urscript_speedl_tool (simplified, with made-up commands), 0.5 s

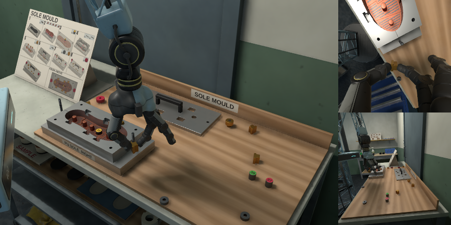R -97 598 765, 1 100 0, 91 0 41, 13, tips 0 -20 175, 30 95 176, 0 15 176, -30 98 175. Base. Camera 729, 0 55 84, 100 0 0

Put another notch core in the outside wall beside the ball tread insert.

speedl(in_tool([0.200, -0.110, -0.012, 0.01, 0.00, -0.81]), a=5)
rq_move(255)
set_thumb([0.000, 0.000, 0.000])
set_index([0.000, 0.000, 0.000])
set_middle([0.000, 0.000, 0.000])
set_ring([0.000, 0.000, 0.000])
set_base([0.000, 0.000, 0.000])
